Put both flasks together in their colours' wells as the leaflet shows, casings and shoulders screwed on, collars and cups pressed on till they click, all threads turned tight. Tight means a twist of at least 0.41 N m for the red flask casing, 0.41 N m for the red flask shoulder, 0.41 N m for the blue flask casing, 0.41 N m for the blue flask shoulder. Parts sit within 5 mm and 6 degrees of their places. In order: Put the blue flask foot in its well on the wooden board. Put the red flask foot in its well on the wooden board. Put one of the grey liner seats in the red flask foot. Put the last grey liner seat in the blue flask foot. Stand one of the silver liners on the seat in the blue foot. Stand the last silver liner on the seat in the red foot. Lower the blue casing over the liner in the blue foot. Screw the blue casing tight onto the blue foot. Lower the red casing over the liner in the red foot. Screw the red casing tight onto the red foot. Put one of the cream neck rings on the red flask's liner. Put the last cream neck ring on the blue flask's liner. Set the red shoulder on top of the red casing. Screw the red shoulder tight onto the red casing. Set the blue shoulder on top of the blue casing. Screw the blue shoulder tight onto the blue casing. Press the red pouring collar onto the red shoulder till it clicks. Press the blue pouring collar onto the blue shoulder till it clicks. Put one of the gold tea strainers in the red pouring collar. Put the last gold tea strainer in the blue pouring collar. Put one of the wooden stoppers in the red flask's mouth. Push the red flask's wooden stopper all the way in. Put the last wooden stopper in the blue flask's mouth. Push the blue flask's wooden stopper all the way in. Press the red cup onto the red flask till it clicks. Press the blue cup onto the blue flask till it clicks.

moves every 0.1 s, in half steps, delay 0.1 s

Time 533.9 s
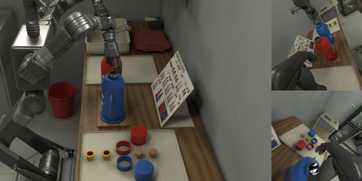C535 R484712604509599505533502406074t515502624i524591625m506591625r490541562l479539556e442639555 L453705711500600500449500586078t515500625i524406626m506407625r490460566l479461559e383693757

R527498490513424491500r500500502l500500502e490514409 L525506392500498500500
R527500490513424491500r500500502e490526401 L525506390
R525500490515424491500l500500502e491538399 L525506390498498500500e568474484
R527502490515424493500e491550397 L523506390498498500500
R527500490515426493500r500499501e490558403 L523504394500496498500
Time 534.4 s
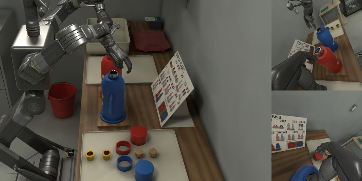C535 R491711603507597523586506449074t515502624i523591625m506591625r490541565l478539559e440646529 L460707683499600500448500585078t515500625i524406626m506407625r490460566l479461559e400687753

R527500490515426491500e490566411 L523506392
R527504492515424491500 L525504392
R529510490515424493500 L523506392498498500500
R531520491514426497500 L523504396
R531532495514428501500e527600470 L523506398500498500500
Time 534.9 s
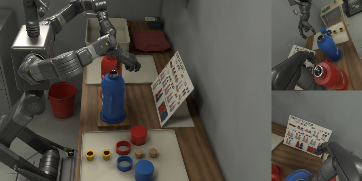C535 R497712602494594534600503509074t515502624i523591625m506591625r490540566l478539560e439661513 L466709658500600500446500584078t515500625i524406626m506407625r490460566l479461559e419682744

R530548497514428503500e541618487 L523504400500498498500
R531562495511428507500e549622508 L523506400
R528574496511426507500 L523504398498496498500
R528582498511424509500 L523504396e559476415
R524592502511428507500 L521506397e554478410
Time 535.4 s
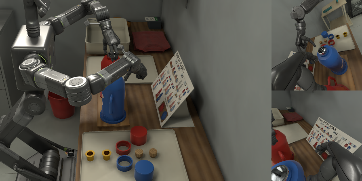C535 R505728600464588531569503573074t515502624i523591625m506591625r490540566l478539560e452693515 L473711628500600501444499583078t515500625i524406626m506407625r490460566l479461559e441674721

R520602504509438507500 L520512403500498500500e548486410
R514610503506452504500 L515516417e539496421
R510612501504466502500 L511516439e525500446
R508608501502476502500 L505522464
R506604503500480502500 L499534488498500498500
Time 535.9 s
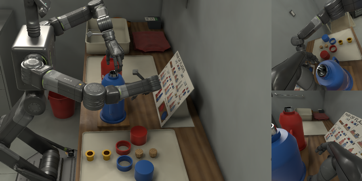C535 R509753600449584517532500595074t515502624i523591625m506591625r490540566l478539560e461707531 L478714607499600501443499582078t515500625i524406626m506407625r490460566l479461559e449672704

R504588502500482502500 L498540502
R502570502500486502500 L498540504
R502542502498492500500 L498530502
R500516500
hold
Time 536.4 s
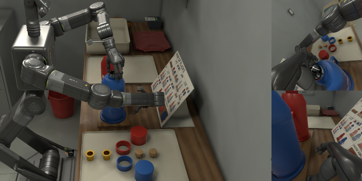C535 R510774600445583510518500598074t515502624i523591625m506591625r490540566l478539560e464718548 L478724605500600500443500582078t515500625i524406626m506407625r490460566l479461559e451677703

hold
hold
hold
hold
R498498504 L498498504
L498498504
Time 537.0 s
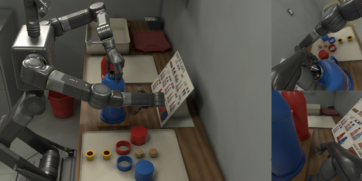C535 R511775600445583510518500598074t515502624i523591625m506591625r490540566l478539560e464718548 L478724605500600500443500582078t515500625i524406626m506407625r490460566l479461559e451677704

R496496504
hold
hold
hold
Rt517509502i501509498m500504501r500500501
Rt543531495i502525492m500517500r500500517l500500504 L498498502
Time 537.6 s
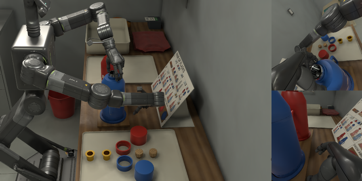C535 R510774600445583510518500598074t515502624i523592625m506591625r490540566l478539560e464718548 L478724606500600500443500582078t515500625i524406626m506407625r490460566l479461559e451677704

Rt555557479i502538484m499539494r496527548l497508530
Rt538574460i502539477m498547484r493579546l487542544
Rt499575453i501523484m498541478r493598515l480577523
Rt488547467i501510491m499519487r496577484l483573497
Rt482523486i500505494m500507494r500525487l494538487
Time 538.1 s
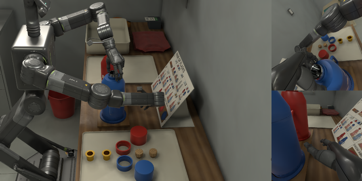C535 R510774600445583510518500598035t571592579i526638603m504647608r483624614l462596603e464718548 L478724606500600500443500582078t515500625i524406626m506407625r490460566l479461559e451677704

Rt495501502i497493506m500495505r500504497l500510492
Rt495487510i491464524m499460519r501479512l501496503
Rt489472514i491430528m500413505r504431510l505466513
Rt477460509i495422515m502407469r507407476l514430498
Rt467455496i499448502m503439450r506429451l516431470
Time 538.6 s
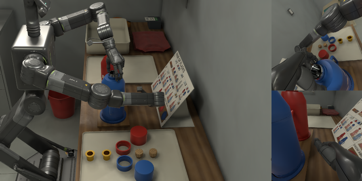C535 R510774600445583510518500598000t552584587i517591628m504582622r485590620l464596602e464718548 L478724606500600500443500582078t515500625i524406626m506407625r490460566l479461559e451677704

Rt476469495i500478497r503472454l507457460
Rt485481496i499495499l504489473
Rt495494497i500493498m500500496r500500493l503500489
R496500502t497497498l502501494 Lt500498500i500502500m500503500
R484516503 L496504500t500492500i500508500m500509500
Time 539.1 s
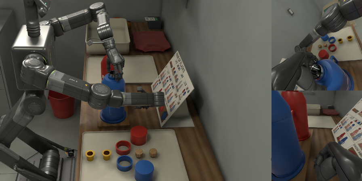C535 R510774600445583510518500598000t522545581i517551625m506544575r490540567l477538562e464718548 L478724606500600500443500582078t515500625i524406626m506407625r490460566l479461559e451677704

R469534505t499499499i501496499 L496508500t500489500i500511500m500512500
R457548506e485522467 L496508500t500489500i500511500m500512500
R451550508i500498500e483520462 Lt500490500i500511500m500512500
R453540508i500501500 Lt500489500i500511500m500512500
R461524509 Lt500489500i500512500m500503500
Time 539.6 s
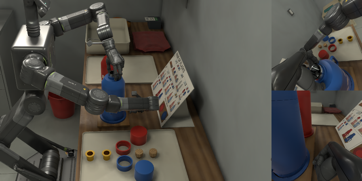C535 R503784601445583510518500598000t521544580i518546624m506544575r490540566l478539559e461722541 L478724605501600500443501582057t515491625i524418626m506420625r490460566l479461559e451677704

R471508506 Lt501495499i499502499m500503499
R480500504 Lt502480497i499507498m500509497r500500498l500500498
R482498504i499502501 L496508504502508502500t503467493i498514497m500516495r500500497
R484498505 L496508504500520500500t503463491i498517497m499518495l501500497
R486498505 L498508504500532500500t503461490i498519497m499520495r500500497
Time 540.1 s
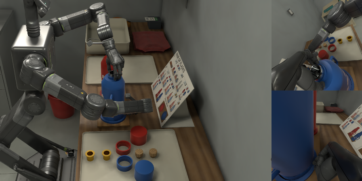C535 R496787602446583510518500598000t521544580i518545624m506544575r490540566l478539559e458724534 L478725605500600500446500584051t516488624i524422625m506423625r490460563l479461558e451679704

L498510502500542500500t500461490i499519497r500500497l501499498
Ri499503501 L496510502500548500500t497462490l500500498
L496512504500550500500t494461490m501517495r500500497l500500498e508532497
Ri499504501 L496512504500550500500t492461489i499519496l500500498e509532491
Ri499506502 L496512504502550500500t490462489r500499497l500499498
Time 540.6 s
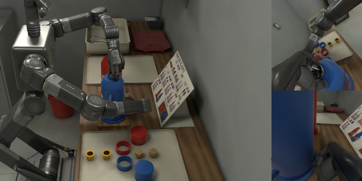C535 R496787602446583510519500598000t521544580i518545623m506544575r490540566l478539559e458724534 L478725605500600499480501598049t524487624i523422625m505425625r490460560l479460554e453685703

Ri499505502 L494512503500552500500t488462489l500499498
L494512503500552500500
Ri499507502 L494512503500554498500t486462489r500499499l500499499
L494512503502554498500
Ri498509503 L496512506500554500500t484462489r500499499l500499499
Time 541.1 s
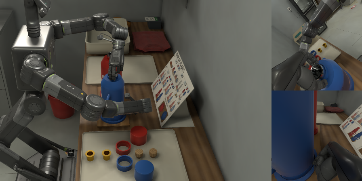C535 R496787602446583510519500598000t521544580i518544623m506544575r490540566l478539559e458724534 L478725605500600500517500599048t524487624i523422625m504425625r490459557l478459552e455691699

L496512506500554500500
L494510505502554500500t483462488i500520496m502518494r499499499e510510455
Ri498509503 L496510506502552500500e508504455
R487498511502498502500 L496510506500546500500
Ri498513504 L495510508500536500500
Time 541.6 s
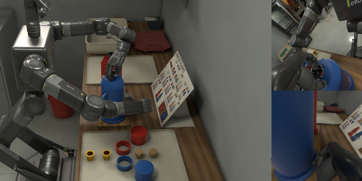C535 R496787601446583510519500598000t521544580i518544623m506544575r490540566l478539559e458724534 L478725605500600500558500581049t520487624i524421625m504424625r490458556l478458551e458694688

L496510506500522498500t487462489i499519497r500499500
Ri498510503
hold
L496510506502508500500t498465490i498520496
Ri498509502
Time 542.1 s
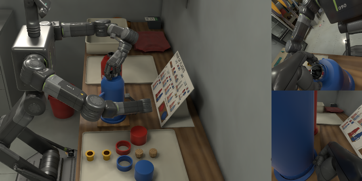C535 R496787602446583510518500598000t521544580i517547624m506544575r490540566l478539559e458724534 L478725605500600499566501575047t507485623i525422625m505425625r490457556l478458551e458694686

Lt510471494
R489502507 Lt508478496i497514497m500512496
R499500506i499509502 L495504510t502492499i499505499m500504499
R514500503 L495498508t499500500i500499500m500499500
R530490499i499508502 L497496506t499500499i500498500m500498500
